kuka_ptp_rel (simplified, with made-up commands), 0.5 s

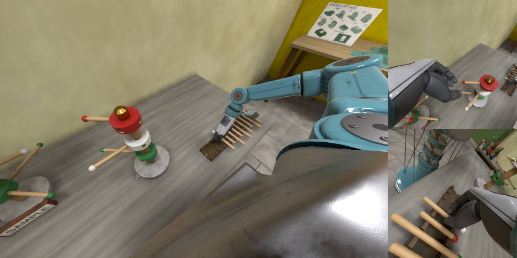R joints 77 80 -104 103 114 -52 -90, 336 -367 38, 1 -11 -99, -10 99 -11, 8, tips 15 35 124, 21 58 125, 4 58 126. L joints 107 45 -58 99 101 -91 60, 467 135 472, -30 -43 -85, -95 22 22, 20, tips 15 -29 124, 21 -64 126, 4 -64 125. Torso joints 296. Base. Head -36 53. Camera 133 -44 583, 49 -35 -80, -59 -81 0

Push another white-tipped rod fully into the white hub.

R: PTP_REL {A1 7.13, A2 -6.04, A3 0.94, A4 -0.74, A5 3.40, A6 -4.45, A7 5.96}
R: GRIP(0.0)
R: SET_thumb({thumb_x -1.1, thumb_y 1.6, thumb_z 0.5})
R: SET_index({index_x -0.1, index_y -2.3, index_z 0.1})
R: SET_middle({middle_x 0.7, middle_y -4.2, middle_z -0.3})
L: PTP_REL {A1 -5.96, A2 -3.61, A3 -3.26, A4 -8.39, A5 0.09, A6 3.37, A7 10.44}
L: GRIP(20.1)
